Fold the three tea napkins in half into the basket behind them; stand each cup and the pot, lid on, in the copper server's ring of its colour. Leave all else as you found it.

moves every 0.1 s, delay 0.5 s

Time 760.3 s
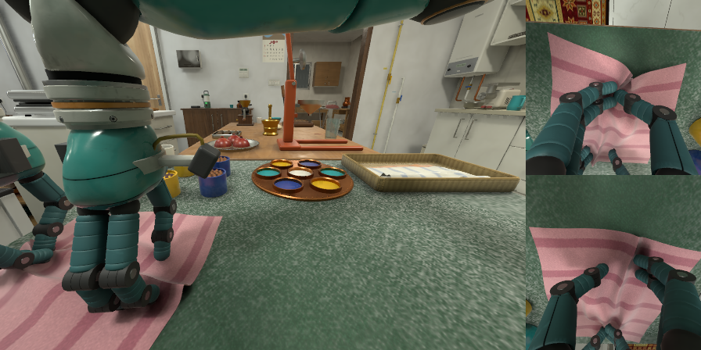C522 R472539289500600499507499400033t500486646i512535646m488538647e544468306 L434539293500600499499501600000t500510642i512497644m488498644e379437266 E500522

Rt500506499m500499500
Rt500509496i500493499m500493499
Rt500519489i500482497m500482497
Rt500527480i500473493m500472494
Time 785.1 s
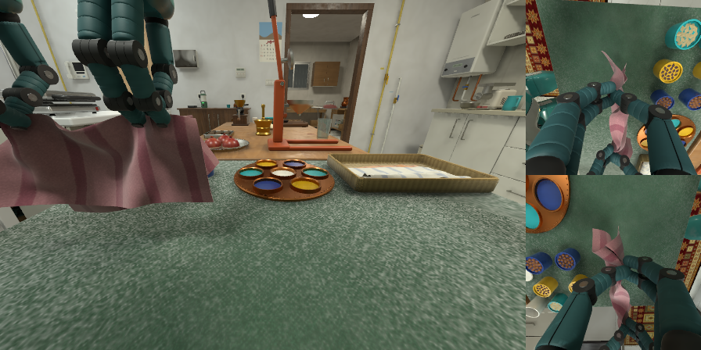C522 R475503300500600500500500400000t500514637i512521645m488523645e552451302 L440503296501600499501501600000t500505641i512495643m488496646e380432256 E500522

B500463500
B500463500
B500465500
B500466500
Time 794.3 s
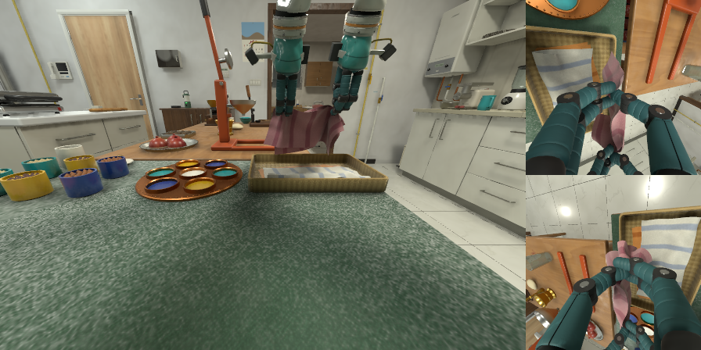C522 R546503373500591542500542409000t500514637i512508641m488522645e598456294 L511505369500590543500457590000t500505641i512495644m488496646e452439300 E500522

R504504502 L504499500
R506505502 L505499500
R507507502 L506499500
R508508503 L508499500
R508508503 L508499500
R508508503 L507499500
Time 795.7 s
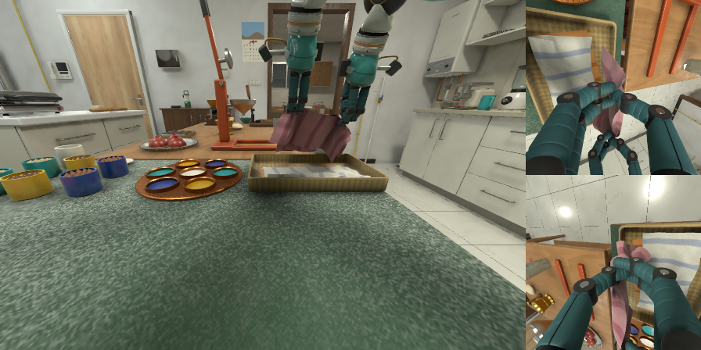C522 R554510376500591542500542409000t500514637i512508641m488522645e601459293 L518503369500590543500457590000t500505641i512495644m488496646e459440299 E500522

hold
hold
hold
hold
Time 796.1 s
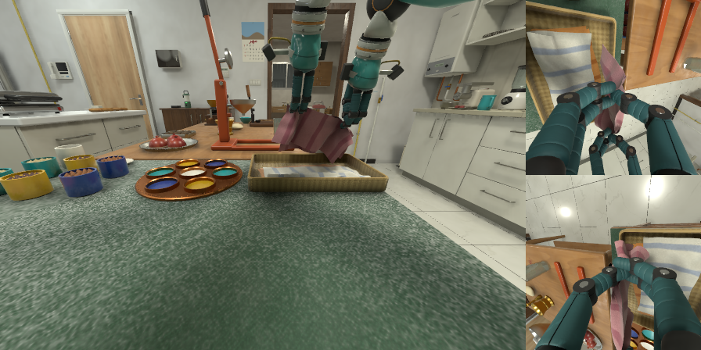C522 R555512376500591542500542409000t500515637i512508641m488522645e601459292 L520503369500590543500457590000t500505641i512495644m488496646e460441299 E500522

hold
hold
hold
R501501500 L501500500
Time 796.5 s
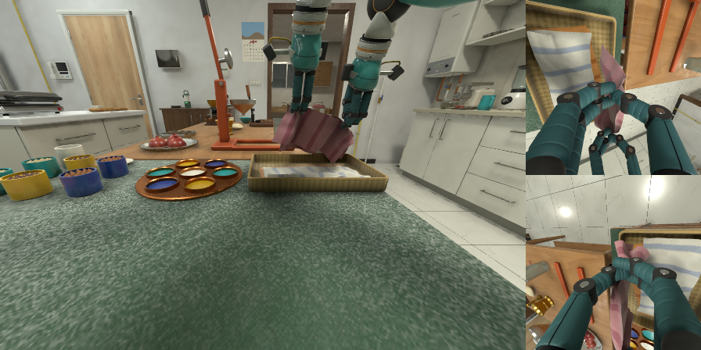C522 R555512376500591542500542409000t500514637i512508641m488522645e601459292 L520503369500590543500457590000t500505641i512495644m488496646e461441299 E500522

R502501500 L503501500
R505502500 L505502500
R507503500 L507503499
R508504500 L508504499
R507505500 L508505499
R505506499 L505507499
R501507498 L501508499
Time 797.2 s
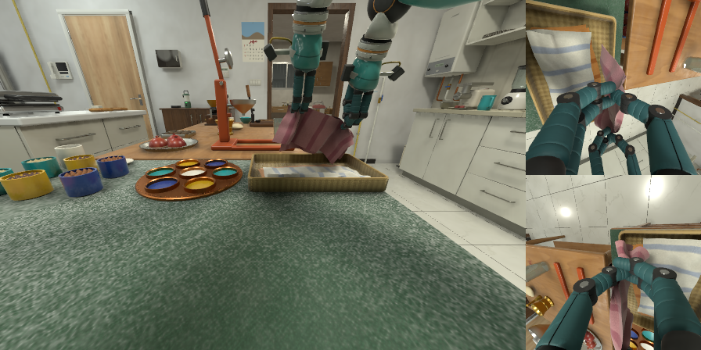C522 R556512376500591542500542409000t500515637i512508641m488522645e602460292 L521503369500590543500457590000t500505641i512495644m488496646e462441299 E500522

R496508496 L496509498
R492508495 L491509498
R490507495 L488509497
R488506494 L487510497
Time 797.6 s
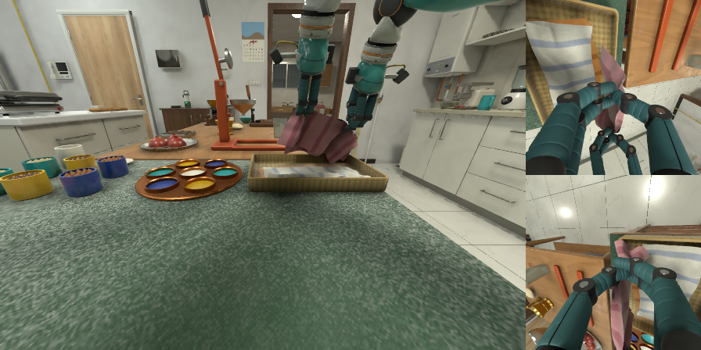C522 R559514376500591542500542409000t500514637i512508641m488522645e603461291 L524505368500591543500457591000t500505641i512495644m488496646e465443299 E500522

R489506494 L488510497499500500500
R490506494 L489510497
R491506494 L490509496e492496501
R491506494499500500500 L490509496499500500500
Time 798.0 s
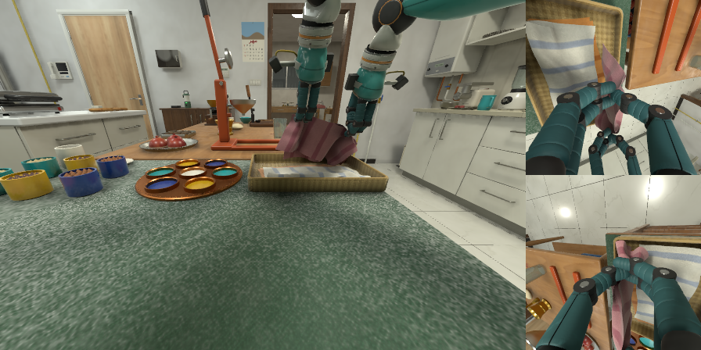C522 R557518374500591542500542409000t500514637i512508641m488522645e603462291 L521509368500590543500457590000t500505641i512495644m488496646e461443300 E500522

R492505494 L491509496
R492506494499500500500 L490511495499500500500
R492505495 L492509495499500500500
R493505494499500500500 L493510495
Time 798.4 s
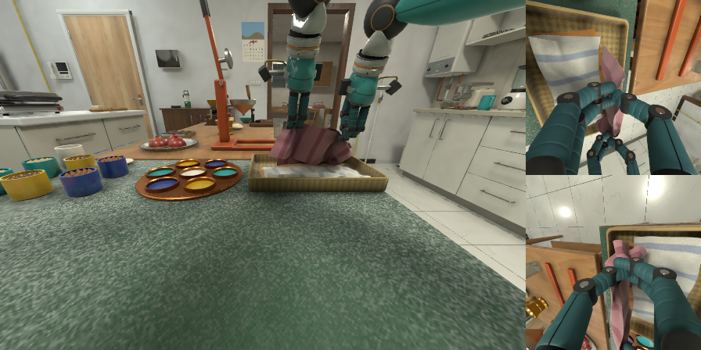C522 R552520372500591542500542409000t500515637i512508641m488522645e603463292 L516514366500591542500458591000t500505641i512495644m488496646e456442301 E500522

R494505493 L493511495499500500500
R495505493499500500500 L494510494
R496505494 L495509494499500500500
R497504495499500500500 L496508495
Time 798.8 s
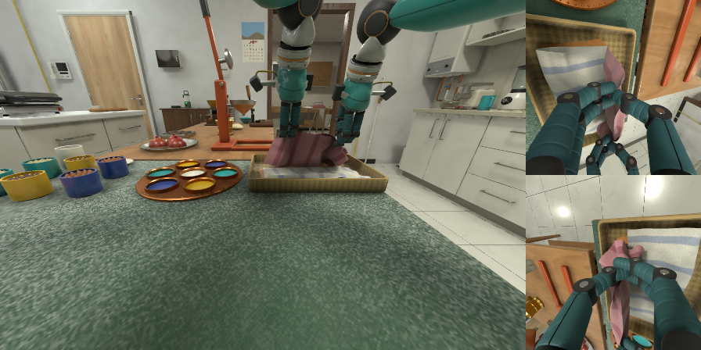C522 R549523369500591541500541409000t500514637i512508641m488522645e601464293 L512518364500591541500459591000t500505641i512495644m488496646e452443301 E500522

R498504496 L497507496499500500500
R498503497 L498506496499500500500
R499502498 L499504497
hold
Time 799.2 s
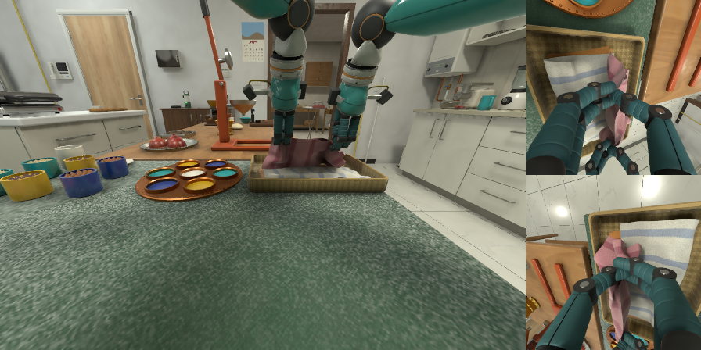C522 R546525366500592540500540408000t500514637i512508641m488522645e601465293 L509523362500591540500460591000t500505641i512495644m488496646e449443302 E500522

R500500499
L500500500
R500500500
hold
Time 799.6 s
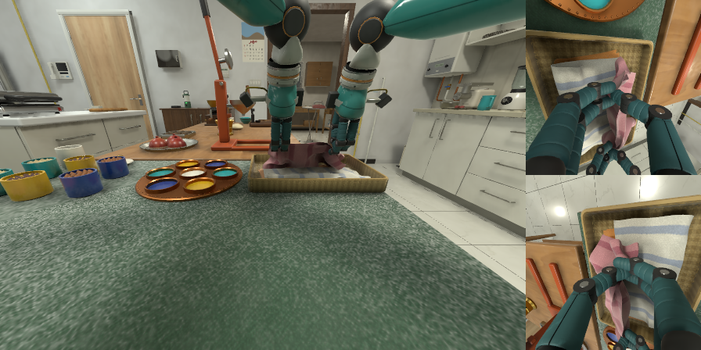C522 R545527364500592539500539408000t500515637i512508641m488522645e601466293 L508526360500592539500461592000t500505641i512495644m488496646e448444302 E500522

hold
R500501499 L500501499
R500502498 L500502498
R500503497e500497500 L499504497
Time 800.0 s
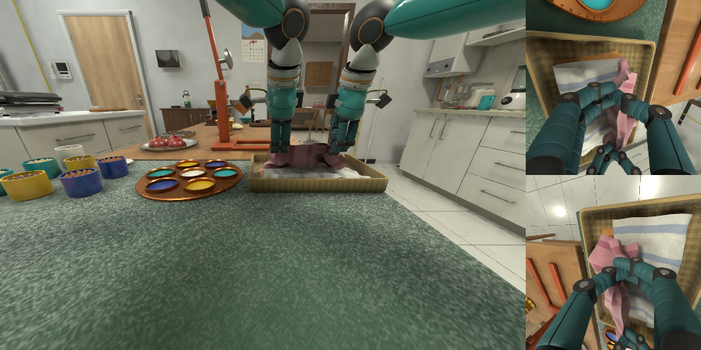C522 R545527364500592539500539408000t500514637i512508641m488522645e601466293 L508526360500592539500461592000t500505641i512495644m488496646e448444302 E500522

R499504495 L499506495
R499505493499500500500 L498507493499500500500
R499507492 L498508491
R499506491499500500500 L499508490499500500500
R500506491499500500500 L499508490
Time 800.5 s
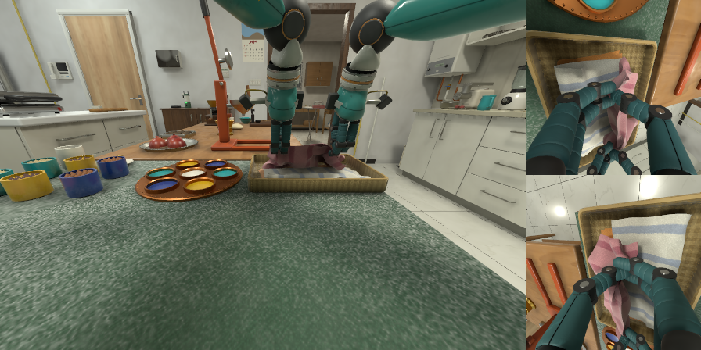C522 R545528363500592539500539408000t500514637i512508641m488522645e602465292 L508527359500592539500461592000t500505641i512495644m488496646e448444302 E500522

R500506491498500500500 L499507490498500500500
R500506491498500500500 L499507489497500500500
R499505491497500500500 L500506489497500500500
R499505491496500500500 L500505489497500500500
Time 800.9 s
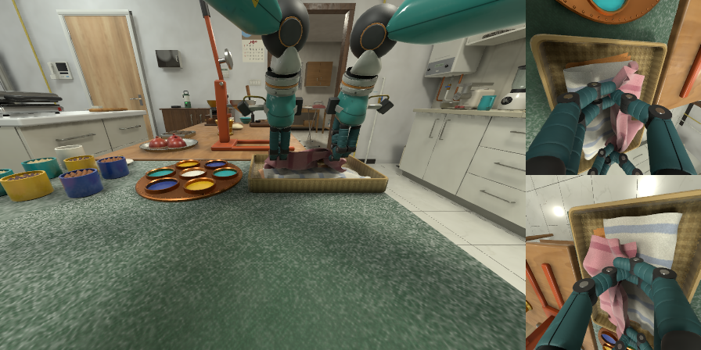C522 R545530360500592538500538408000t500515637i512508641m488522645e603466292 L508530355500592538500462592000t500505641i512495644m488496646e447444302 E500522

R499504492497500500500 L500504491497500500500
R500503494498500500500 L499504492497500500500
R500502496498500500500 L500503494
R500501497498500500500 L500501497499500500500
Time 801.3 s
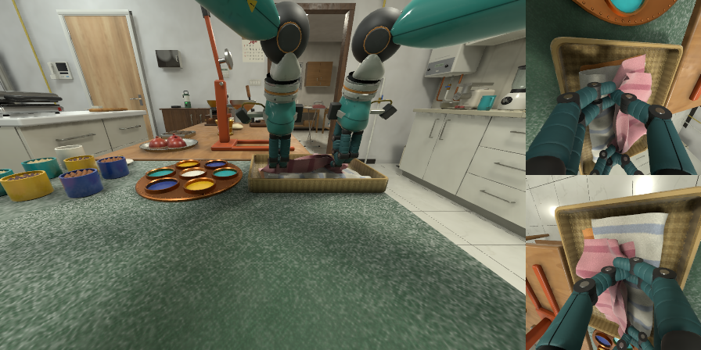C522 R544533356500594535500535406000t500514637i512508641m488522645e604467291 L507533351500594535500465594000t500505641i512495644m488496646e447445302 E500522

hold
hold
hold
R501500500
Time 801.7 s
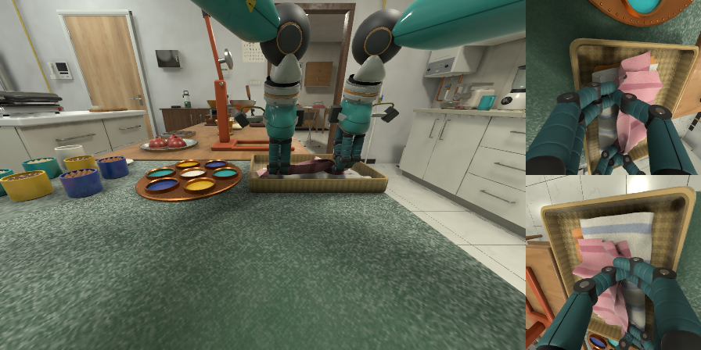C522 R544534353500595532500532405000t500514637i512508641m488522645e604467291 L507535347500595532500468595000t500505641i512495643m488496646e446445303 E500522

R502500500 L501501500
R504501500
R506501500 L501501501
R506501500 L501501501
R506501500 L501501500
R505501500 L501500500
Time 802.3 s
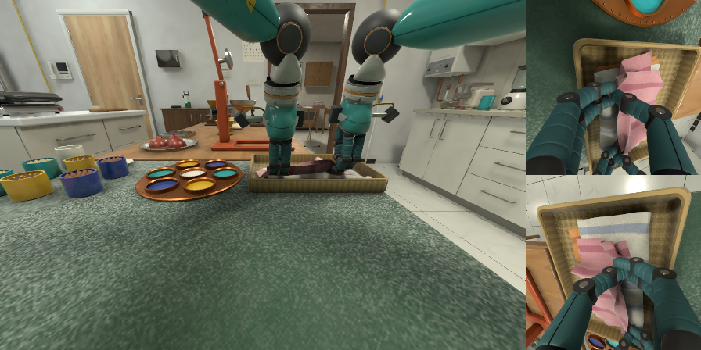C522 R545534352500595531500531405000t500514637i512508641m488522645e604467291 L507535347500595531500469595000t500505641i512495643m488496646e446446303 E500522

R503500500 L501500501
R502500500
hold
hold
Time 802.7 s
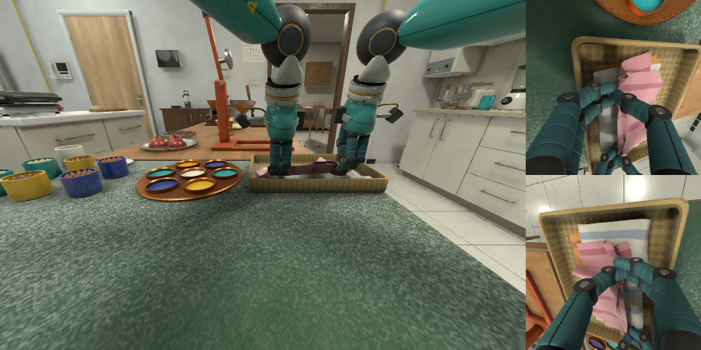C522 R547535352500595531500531405000t500514637i512508641m488522645e606467290 L508535347500595531500469595000t500505641i512495643m488496646e447446303 E500522

hold
Rt500509492i500495499m500482494 Lt500481488i500514492m500521487
R501499501t500488504i500506503m500493498 L499499501t500497498i500499499m500504496
Rt500466508i500519505m500505501 L499499502t500517503i500482502m500483500
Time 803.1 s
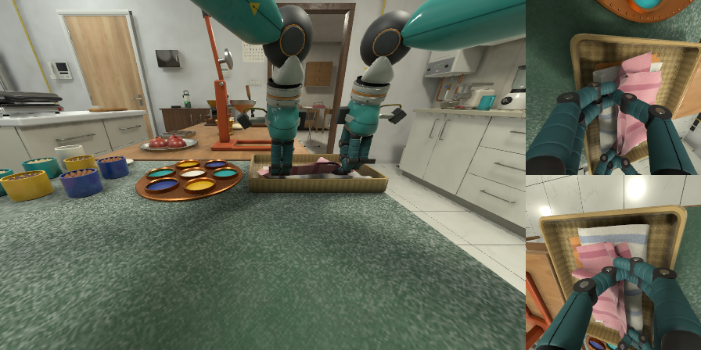C522 R548535352500595531500531405000t500515637i512508641m488522645e606467289 L508535347500595531500469595000t500505641i512495643m488496646e447446303 E500522

R501499501t500455509i500525506m500510502 L500499502t500525504i500476503m500476501
R500499501t500456509m500513502 L501499501t500527504i500476503m500475501
Rt500476503m500508501 L501498501t500514502i500487502m500486501
R499498501t500492499m500503500 L501498501t500504501i500492501m500493500
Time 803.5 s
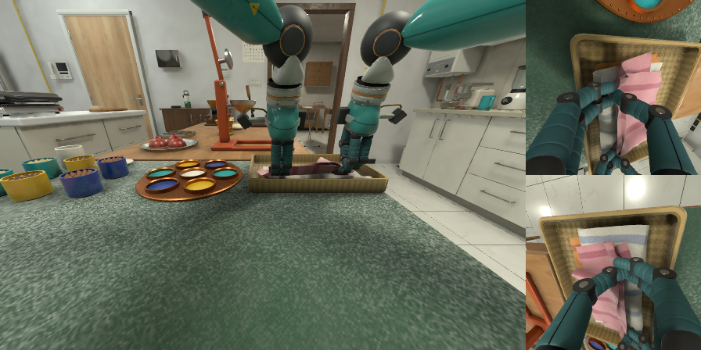C522 R548535352500595531500531405000t500514637i512508641m488522645e606467289 L508535347500595531500469595000t500505641i512495644m488496646e447446303 E500522

R500498501t500500498 L500498502i500495500
R500498501 L500498502t500499500
R500498501 L500497502i500501500m500501500
R500497501 L500497503m500501500
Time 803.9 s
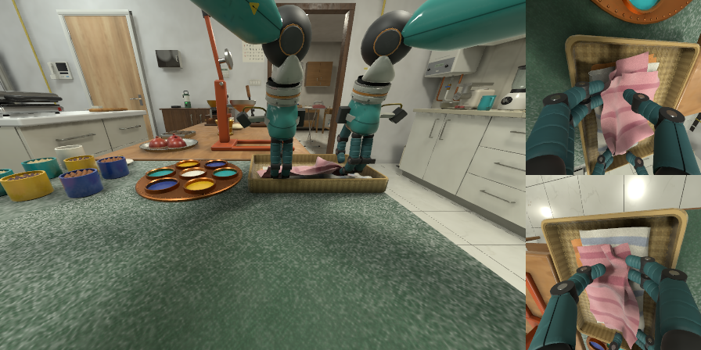C522 R548534353500595531500531405043t500470648i512530647m488531647e606467289 L508535348500595531500469595038t500529645i512474646m488474646e447446303 E500522

R500497501 L500497503i500503500
R500496501 L500496502
R500494502 L501494503499500500500
R500489502499500500500 L501489505
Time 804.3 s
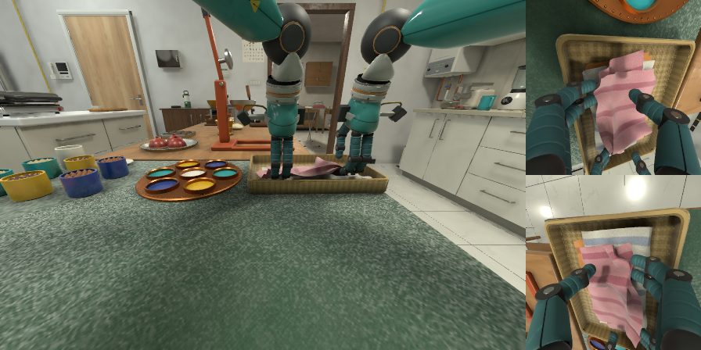C522 R548534353500595531500531405047t500467646i512532647m488532647e606466289 L508534349500595531500469595044t500530646i512468647m488470646e447446303 E500522

R500485503498500500500 L501485506498500500500
R500483504498500500500 L501482508
R500483504498500500500 L501482507498500500500
R500483503498500500500 L501482507
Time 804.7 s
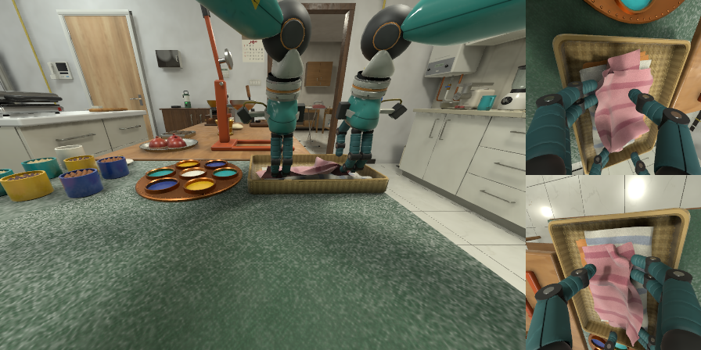C522 R548532354500595531500531405047t500467646i512532647m488532647e606466290 L508532350500595531500469595042t500530646i512470647m488471646e447446303 E500522

R500483503498500500500 L502482508499500500500
R500488502 L501487506499500501500
R500493502499500500500 L501493503499500501500
R500497501 L501497501
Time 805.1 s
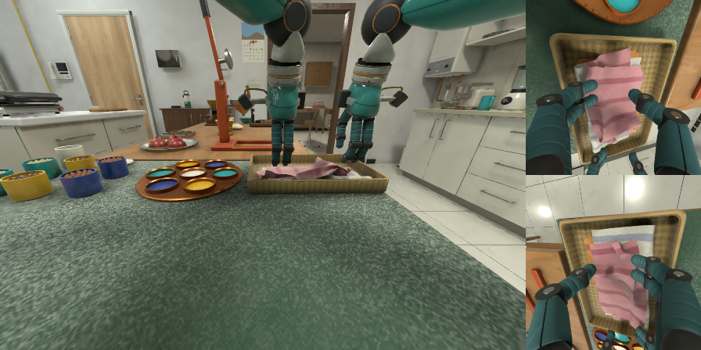C522 R548526355500596528500528404047t500467646i512532647m488532647e605463290 L509525353500596529500471596042t500530646i512471647m488471646e447444302 E500522

hold
hold
R500500500
R500500501t500505500i500495500m500495500 Lt500496500i500505500m500504500
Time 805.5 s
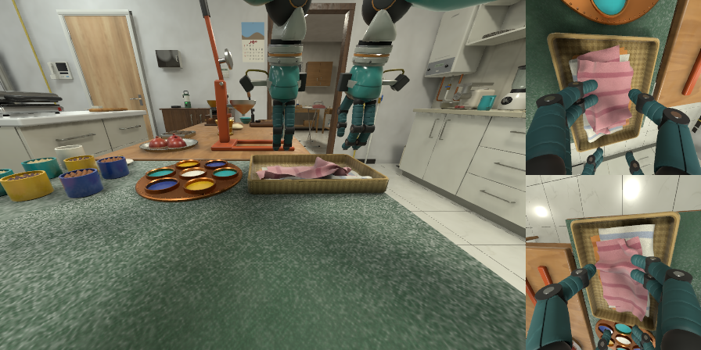C522 R548519356500597526500526403047t500467646i512532647m488532647e604461291 L509519355500596526500474596042t500530646i512471647m488471646e448443302 E500522

R499501503t500506500i500494500 L499501502t500495500m500505500
R498502505m500495500 L499503504t500495500i500505500m500505500
R497505510t500506500i500494500m500495500 L499507507t500496500i500504500m500505500
R496508515i500495500m500495500 L499510509t500492498i500506499m500505499
R495512518t500505499i500496499m500497499e486504509 L499514512t500499500i500502500m500502500
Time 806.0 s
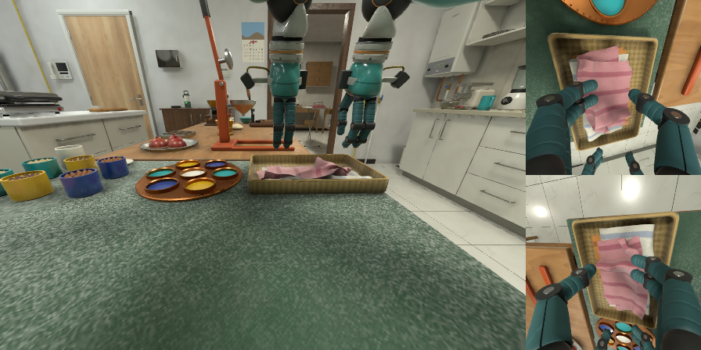C522 R548519357500597526500526403046t500468646i512531647m488531647e603461291 L509518356500597526500474597041t500529646i512471647m488471646e448443302 E500522

R495515519t500513496i500490497m500490497 L499517513
R496517518t500501500i500499500m500498500 L499519511
R497518515t500497501 L499518509t500501500
R499521510 L499520506
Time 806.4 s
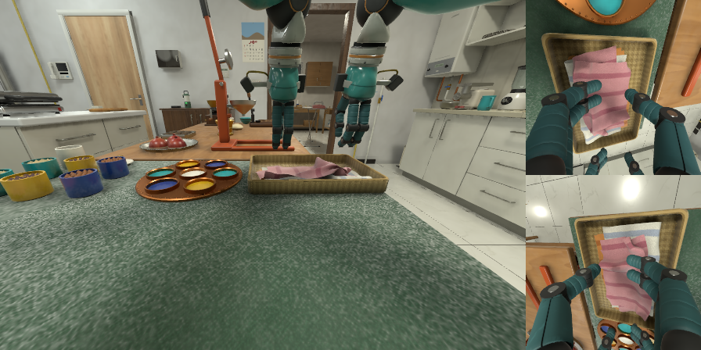C522 R547521361500597526500526403032t500475646i512524647m488525647e600462293 L509521358500597526500474597028t500523645i512478647m488478646e449446302 E500522

R500521507 L500520505e505511500
R500520504t500499500 L500518503e505509500
R501517502 L500514502
R500512501 L500510501
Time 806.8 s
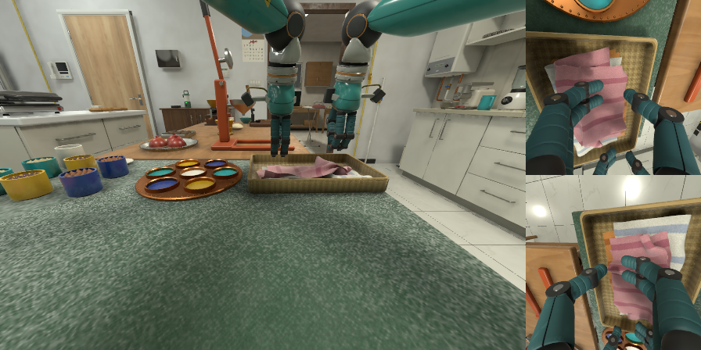C522 R545528369500597526500526403023t500480645i512520646m488521646e594465297 L508529363500597526500474597028t500523645i512478647m488478646e452452304 E500522

R500507500 L500506500
R500503500 L500503500
R501501500
hold
